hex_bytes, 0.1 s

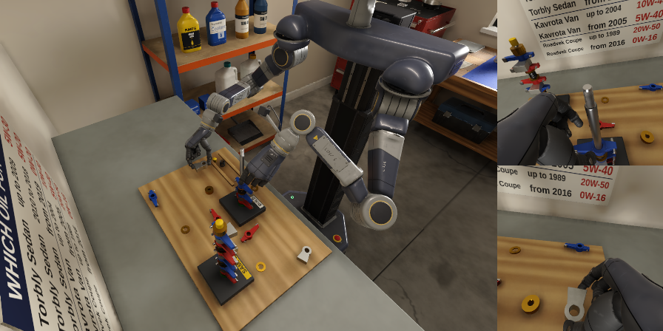R -175 728 714, 16 88 -44, -94 0 -33, 30, tips 15 16 124, 15 76 125, 6 45 63, -10 42 56, -22 42 50. L 5 611 547, -35 91 24, 57 0 82, 25, tips 16 -19 124, 15 -74 125, 6 -43 74, -10 -40 66, -21 -39 60. Base. Camera 808, 1 72 70, 100 -1 0

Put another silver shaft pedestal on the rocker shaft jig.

8C37D87AF8777F9727D9B8008008008008008008008008008008008008008008007E07C375E7A87988C6BF4800800800800800800800800800800800800800800800800800800
